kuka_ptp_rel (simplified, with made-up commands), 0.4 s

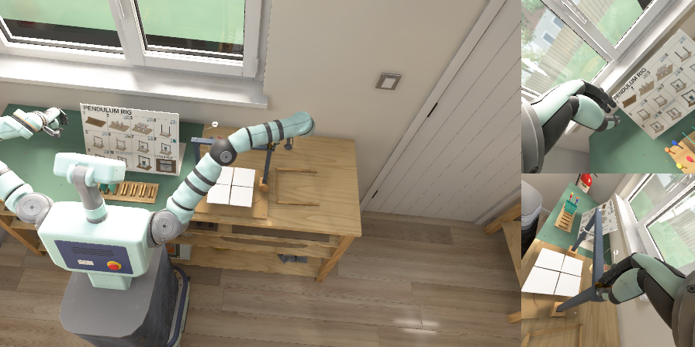R joints 142 58 121 47 -48 -156 -51, 446 -547 347, -5 4 -100, 50 86 1, 7, tips 13 28 104, 19 45 105, 5 48 104. L joints 122 84 -41 127 149 -135 123, 379 198 420, 17 0 -98, -98 0 -17, 15, tips 12 -25 104, 20 -53 105, 5 -53 105. Torso joints 164. Base. Camera -418 -492 1486, 54 -2 -84, 7 -99 7

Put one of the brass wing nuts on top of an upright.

R: PTP_REL {A1 -3.73, A2 -14.36, A3 -19.22, A4 23.74, A5 3.80, A6 19.88, A7 -1.20}
R: GRIP(0.0)
L: PTP_REL {A1 -0.06, A2 -0.10, A3 -0.03, A4 -0.08, A5 -0.10, A6 -0.01, A7 -0.03}
L: GRIP(15.4)
